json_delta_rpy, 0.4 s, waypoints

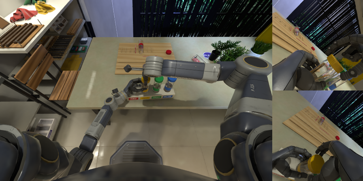R 493 -56 183, -1 -1 -100, 100 -4 -1, 62, tips 15 8 124, 24 86 125, 7 85 125, -10 41 61, -22 40 55. L 496 -53 121, 7 -100 0, -100 -7 -3, 41, tips 15 -18 124, 21 -74 125, 4 -74 126, -12 -74 122, -27 -69 109. Base. Head 0 57. Camera 102 -1 668, 54 0 -84, 0 -100 0

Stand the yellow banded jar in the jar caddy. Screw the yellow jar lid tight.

{"right": {"position": {"x": 0.7, "y": -0.6, "z": 0.4}, "rotation": {"roll": 0.5, "pitch": -0.4, "yaw": 42.5}, "grip": 0.61, "thumb": {"thumb_x": 0.0, "thumb_y": 1.7, "thumb_z": 0.0}, "index": {"index_x": -0.2, "index_y": -2.8, "index_z": 0.1}, "middle": {"middle_x": -0.2, "middle_y": -1.0, "middle_z": 0.0}, "ring": {"ring_x": 0.0, "ring_y": -2.1, "ring_z": 3.4}, "little": {"little_x": 0.0, "little_y": -0.1, "little_z": 1.7}}, "left": {"position": {"x": 0.3, "y": 0.5, "z": -2.1}, "rotation": {"roll": 0.2, "pitch": 0.0, "yaw": 0.0}, "grip": 0.27, "thumb": {"thumb_x": -2.5, "thumb_y": -38.3, "thumb_z": -13.0}, "index": {"index_x": -0.1, "index_y": 20.9, "index_z": -5.4}, "middle": {"middle_x": 1.0, "middle_y": 10.8, "middle_z": -3.3}, "ring": {"ring_x": 0.0, "ring_y": 6.0, "ring_z": -1.2}, "little": {"little_x": 0.3, "little_y": 0.7, "little_z": 0.0}}, "base": {"forward": 0.2, "left": -0.1, "turn_left": 0.0}, "head": {"pan": 0.0, "tilt": -0.1}}
